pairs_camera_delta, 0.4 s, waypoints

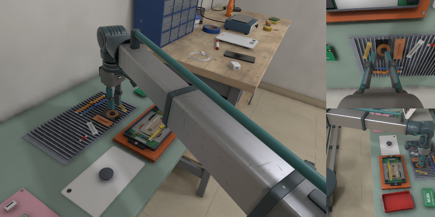R -171 -21 781, -11 80 59, -51 46 -73, 22. Camera 509, 10 -80 -58

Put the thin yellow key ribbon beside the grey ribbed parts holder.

position x=+149 y=+54 z=-42 rotation rx=-0.1 ry=+0.0 rz=-0.1 grip=-1
